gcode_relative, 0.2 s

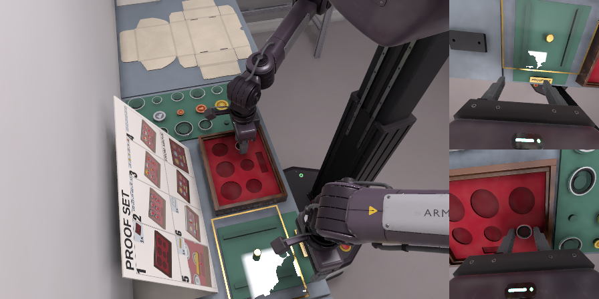R 307 -70 34, 0 0 -100, -15 -99 0, 40. L 314 308 99, 0 -1 -100, -15 -99 0, 81. Base. Camera 562 462 822, -21 -55 -81, -93 37 -1

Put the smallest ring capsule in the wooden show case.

T1 G91 G1 X-0.2 Y-0.1 Z3.9
